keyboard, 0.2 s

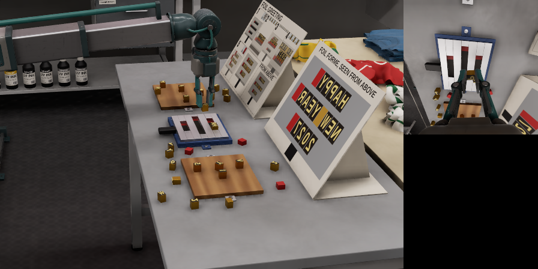R 19 720 1803, -1 100 0, 95 1 32, 17. Base. Camera 808, 1 42 91, 100 -2 0

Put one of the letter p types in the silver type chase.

> d8 f18 s4 e3 x10
